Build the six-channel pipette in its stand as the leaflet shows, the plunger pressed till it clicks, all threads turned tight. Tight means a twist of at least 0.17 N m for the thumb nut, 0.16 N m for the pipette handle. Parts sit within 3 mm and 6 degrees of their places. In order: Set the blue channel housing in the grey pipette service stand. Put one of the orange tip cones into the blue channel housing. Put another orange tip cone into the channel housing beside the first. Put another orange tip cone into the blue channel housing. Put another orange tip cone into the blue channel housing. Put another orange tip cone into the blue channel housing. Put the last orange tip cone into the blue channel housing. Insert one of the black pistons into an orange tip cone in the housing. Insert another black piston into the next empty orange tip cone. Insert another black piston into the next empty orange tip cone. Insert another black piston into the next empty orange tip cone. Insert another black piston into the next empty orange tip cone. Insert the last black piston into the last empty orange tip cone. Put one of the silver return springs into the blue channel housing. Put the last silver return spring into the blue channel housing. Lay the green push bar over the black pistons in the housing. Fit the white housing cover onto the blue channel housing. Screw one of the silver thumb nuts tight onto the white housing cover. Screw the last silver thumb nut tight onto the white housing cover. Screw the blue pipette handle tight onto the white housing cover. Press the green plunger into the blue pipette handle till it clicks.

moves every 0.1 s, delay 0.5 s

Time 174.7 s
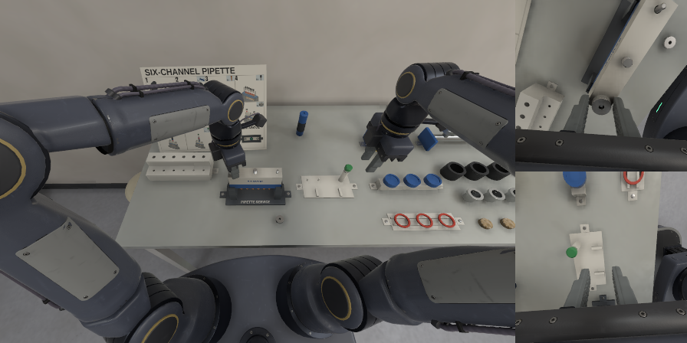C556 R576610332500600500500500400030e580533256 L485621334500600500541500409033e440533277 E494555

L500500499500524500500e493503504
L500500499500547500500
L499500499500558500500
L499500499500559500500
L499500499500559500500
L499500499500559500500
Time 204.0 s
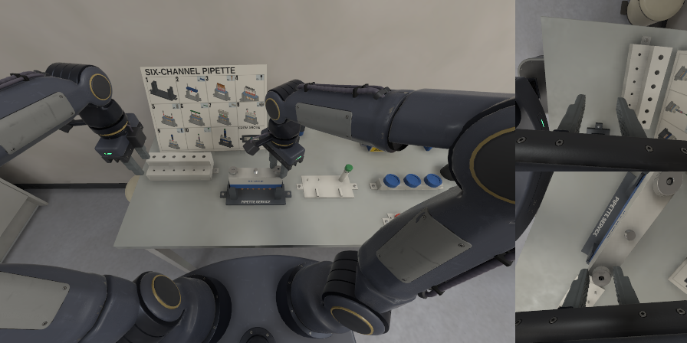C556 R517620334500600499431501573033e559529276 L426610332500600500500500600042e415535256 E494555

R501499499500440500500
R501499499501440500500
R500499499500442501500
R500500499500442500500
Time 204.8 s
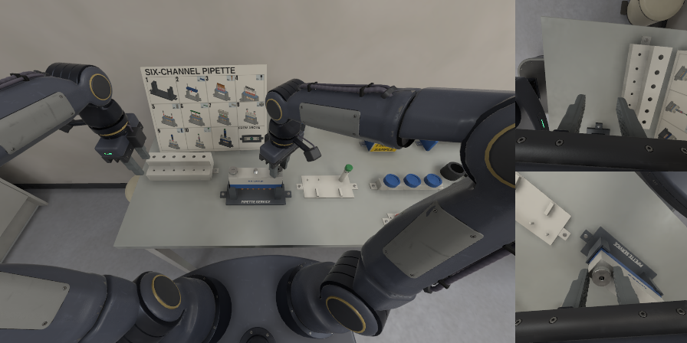C556 R517620334500600500437500423033e564531279 L426610332500600500500500600042e415535256 E494555

R500499499501441500500
R500500499501440500500
R501500499500441500500
R501500499500441500500
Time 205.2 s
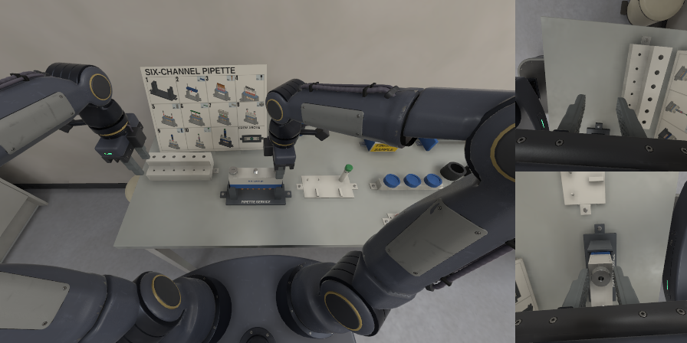C556 R517620334500600499516499401033e566532281 L426610332500600500500500600042e415535256 E494555

R501499499500442500500
R500499499500445500486
R500499499500464500500
hold
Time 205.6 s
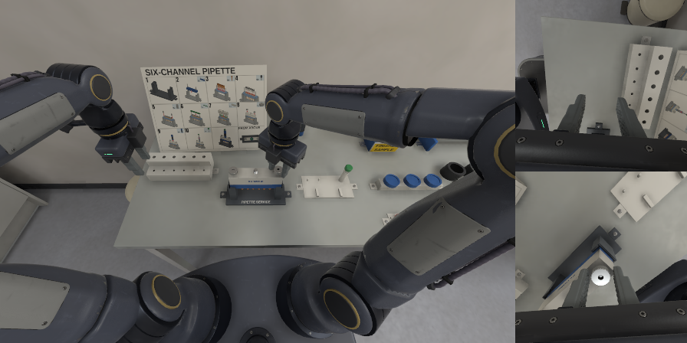C556 R517621334500600500584500446033e567532281 L426610332500600500500500600042e415535256 E494555

hold
hold
hold
hold
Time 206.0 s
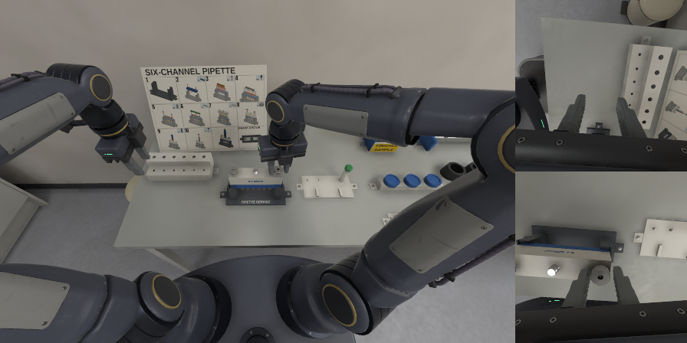C556 R517620334500600500599500517033e569533283 L426610332500600500500500600042e415535256 E494555

hold
R501500500500523500500
R501501500500547500500
R501501500500557500500
R501501499500559500500
R501501499500560500500
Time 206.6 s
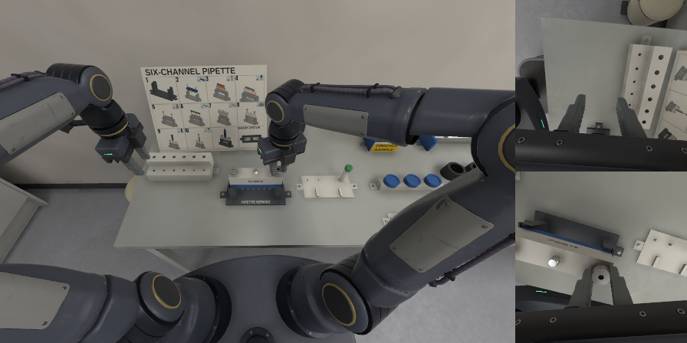C556 R517620334500600500593500537023e569533283 L426610332500600500500500600042e415535256 E494555

R501501499500560500500
R501501499500559500500
R501501499500560499500
R501501499500559499500e492498496
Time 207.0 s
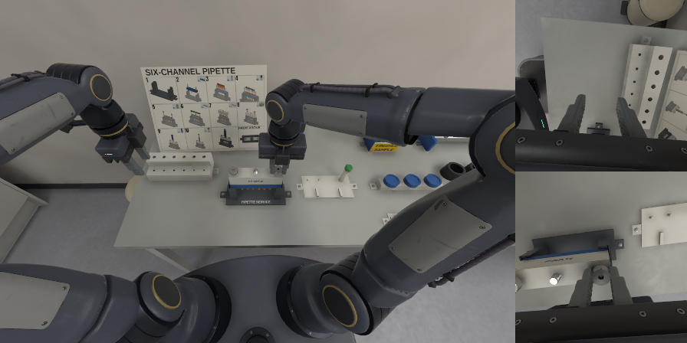C556 R517621334500600499599500486023e568533283 L426610332500600500500500600042e415535256 E494555

R502501499500559500500
R502501499500558500500
R502501499499558500500
R502501499499559499500
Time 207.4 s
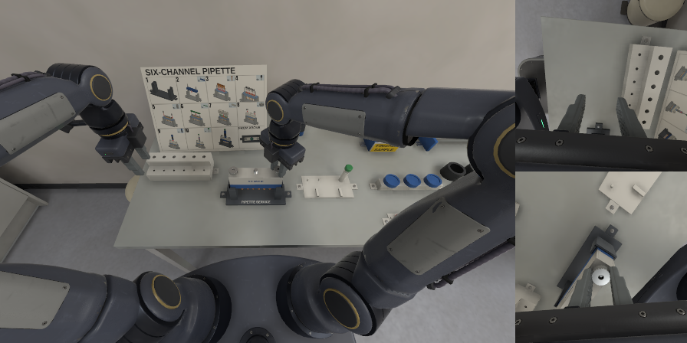C556 R517621334500600500555500416023e567532281 L426610332500600500500500600042e415535256 E494555

R501501499499560499500
R501501498500559500500
R501501498500558500500
R501501498500558500500
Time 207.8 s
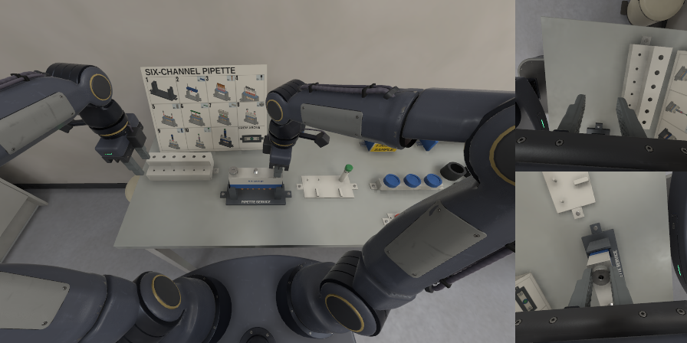C556 R517620334500600500473500404023e564531279 L426610332500600500500500600042e415535256 E494555

R501501499499558500500
R501501499499559500500
R501501498500559500500
R501501498500560499500e490498495
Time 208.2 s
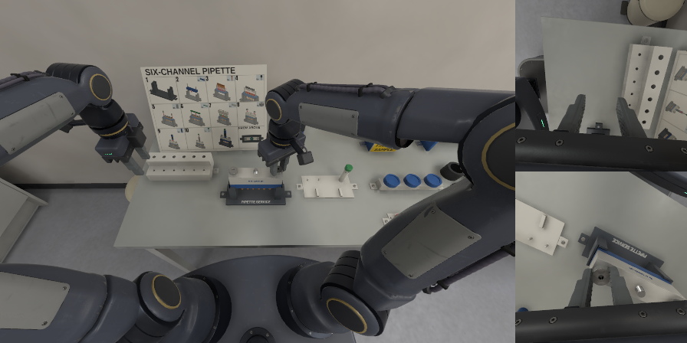C556 R517620334500600500410500457023e562530278 L426610332500600500500500600042e415535256 E494555

R501501499500558500500
R500501499500559500500
R500501499500560500500
R500501499500560500500
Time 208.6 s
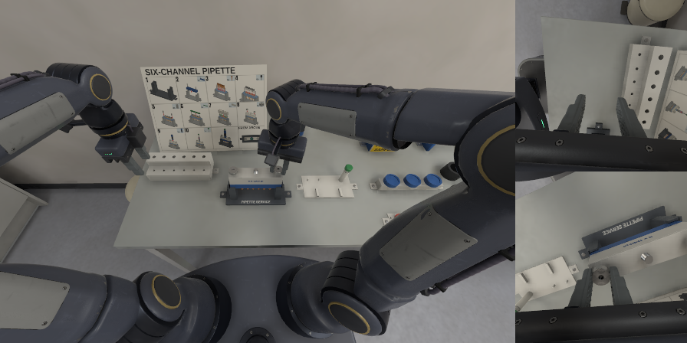C556 R517621334500600500404500527023e560530277 L426610332500600500500500600042e415535256 E494555

R500501499500554500510
R500501499500535500500
R500501499500515500500
hold
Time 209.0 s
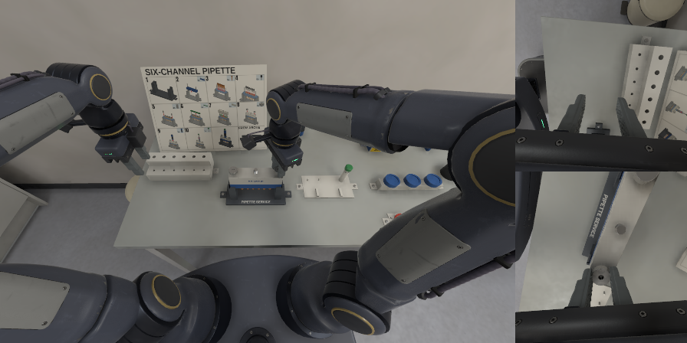C556 R517621334500600500466500594023e557529275 L426610332500600500500500600042e415535256 E494555

hold
hold
R501499499500495500500
R501499499500476500500
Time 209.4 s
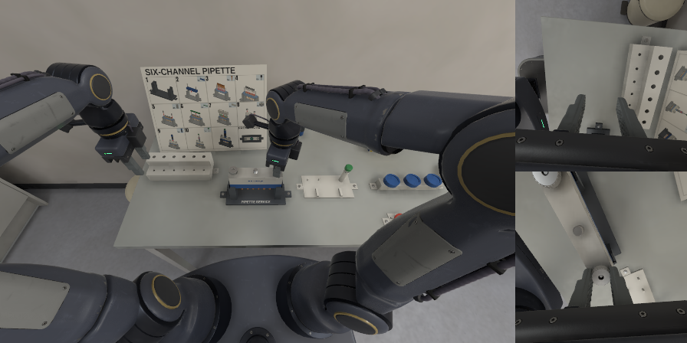C556 R517621334500600500537500593023e555529274 L426610332500600500500500600042e415535256 E494555

R501498499500455500500
R501499499500444500500
R500499499500442500500
R500499499500442500500
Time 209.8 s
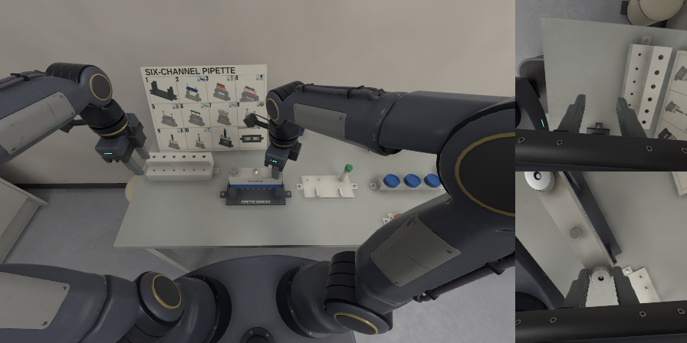C556 R517621334500600500540500592033e554529274 L426610332500600500500500600042e415535256 E494555

R500499499500442501500
R501500500500441501500
R501500499500441500500
R500499499500441500500
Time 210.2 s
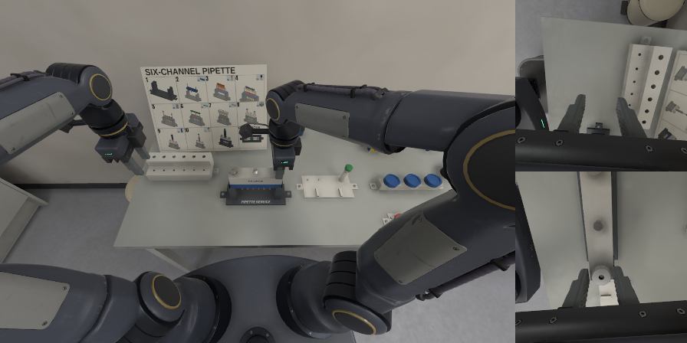C556 R517621334500600500497500600033e557529275 L426610332500600500500500600042e415535256 E494555

R500499499500442500500
R501500499500442500500
R501500499500442500500
R501499499500441500500
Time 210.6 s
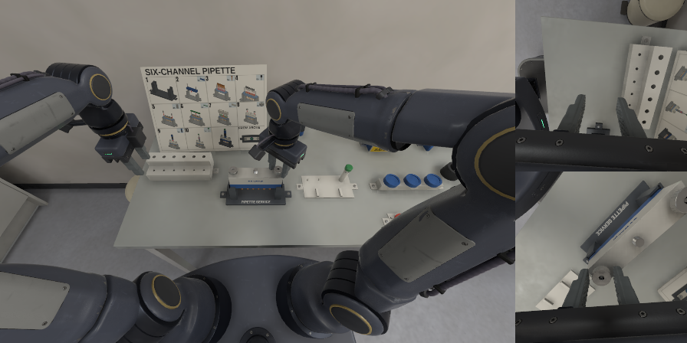C556 R517621334500600500417500556033e560530277 L426610332500600500500500600042e415535256 E494555

R501499500500441501500
R500499499500441501500e502501501
R500500499500441500500
R500500499501442500500
